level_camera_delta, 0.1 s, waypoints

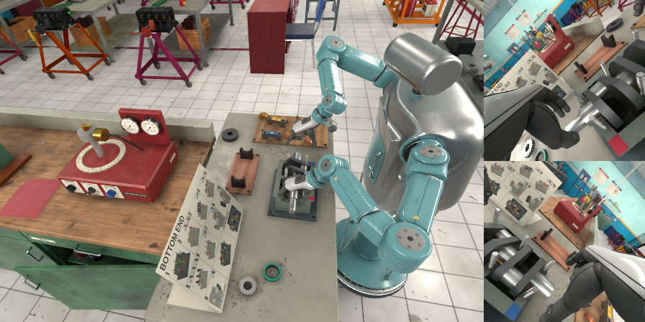R 186 773 871, 1 100 0, -98 1 20, 71, tips 15 -11 123, 16 106 124, 6 44 79. L 130 808 619, 0 100 0, 98 0 -21, 40, tips 15 -19 124, 24 -74 126, 7 -74 125. Base. Camera 938, -5 70 71, 100 7 0

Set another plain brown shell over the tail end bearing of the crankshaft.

R500497505500500500499t500501500i499496501m500500496 L499495498500501500499t500500500i500500500 B500500500
